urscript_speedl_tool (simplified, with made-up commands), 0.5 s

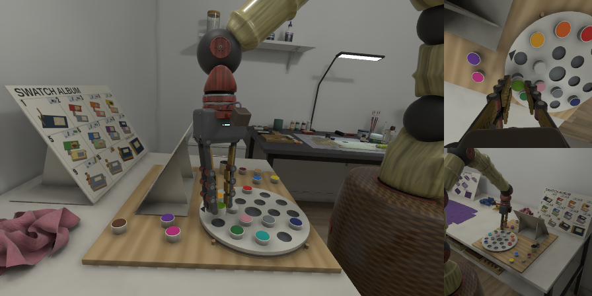R 12 219 378, 8 99 -14, 88 0 47, 26. Base. Camera 299, 2 28 96, 100 -8 0

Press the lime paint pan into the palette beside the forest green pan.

speedl(in_tool([-0.003, -0.001, 0.015, -0.01, 0.00, -0.08]), a=5)
rq_move(222)
set_base([0.000, 0.000, 0.000])
